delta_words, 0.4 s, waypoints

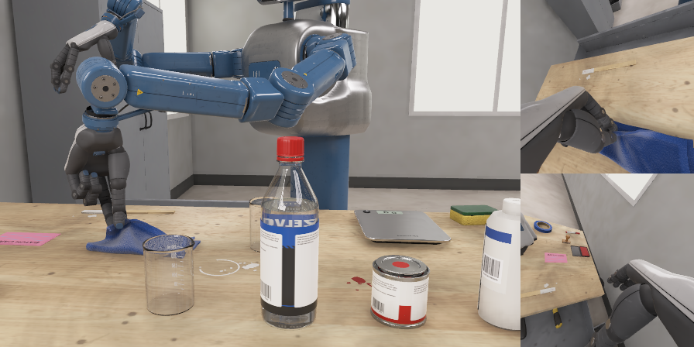R -489 -26 1257, 0 100 0, -77 0 -64, 136, tips 21 -15 175, 30 148 177, 6 149 178, -18 150 173, -40 147 146. L -294 248 838, 18 94 -29, 52 -34 -78, 0, tips 22 -55 178, 34 -71 178, 13 -74 178, -14 -61 80, -31 -59 73. Camera 1199, 0 18 98, 100 0 0

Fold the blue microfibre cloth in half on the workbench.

R near 1 tipaway 0 L left 2 down 13 away 8 cw 3t505456479i493521491m494519489r500500500l501500501
